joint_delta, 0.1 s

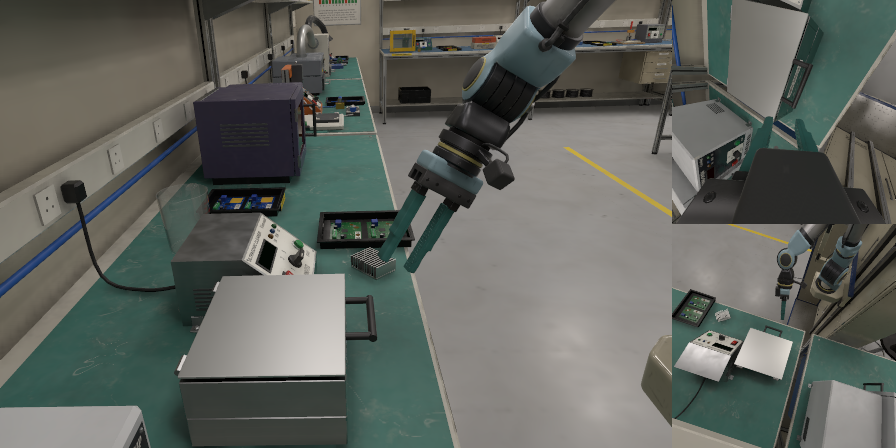R joints 28 3 -19 137 51 39 -13, 500 -322 1090, 49 17 -85, -83 -21 -52, 32. Torso joints 722. Camera 566 254 1395, 3 -91 -40, -100 -1 -3

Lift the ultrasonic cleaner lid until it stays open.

R541562485514627513392500
